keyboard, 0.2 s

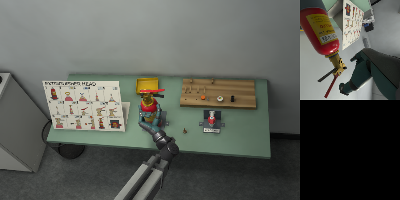R -203 1274 794, 9 -42 90, -96 20 19, 48, tips 15 1 122, 16 94 121, 6 36 87, -8 31 78, -18 32 70. Base. Camera 1557, -13 83 54, 99 15 0

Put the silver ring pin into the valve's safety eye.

> d33 f28 s31 k3 e4 l1 x13 thumb 0 7 0 index 0 -7 0
